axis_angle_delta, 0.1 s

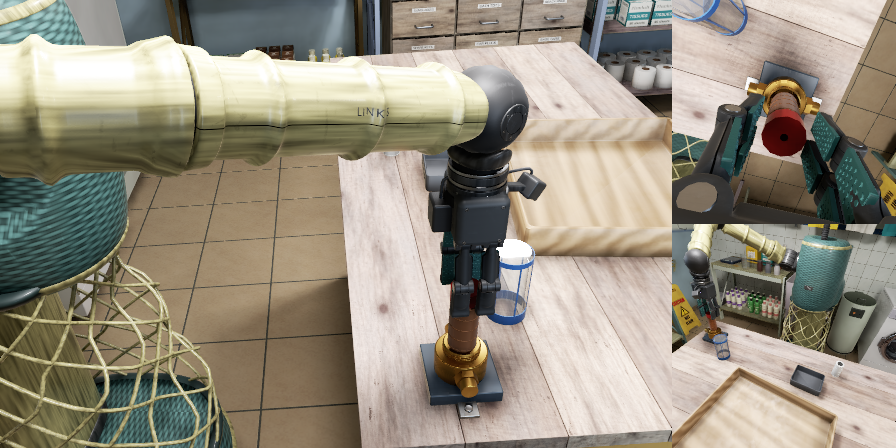R 769 -315 1019, 0 0 -100, 12 -99 0, 49. Camera 676 -892 1511, -9 82 -57, 100 7 -5

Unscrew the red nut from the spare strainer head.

position: -0.1 -0.1 0.1; rotation: 0.00 0.00 -1.00 8.0
